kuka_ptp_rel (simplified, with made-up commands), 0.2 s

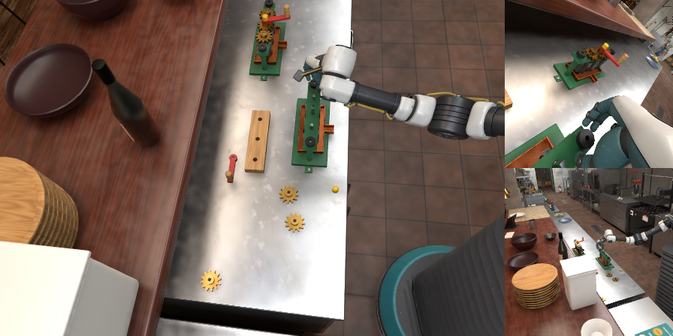R joints 40 34 61 -5 -84 55, 517 -612 125, 0 0 -100, 28 -96 0, 38, tips 15 20 124, 24 73 125, 6 74 125, -10 40 66, -22 39 59. Torso joints 410. Base. Camera 641 140 1078, 8 -45 -89, -99 4 -11

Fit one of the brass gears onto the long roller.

PTP_REL {A1 0.60, A2 0.17, A3 0.47, A4 0.03, A5 -0.92, A6 -0.45}
GRIP(37.9)
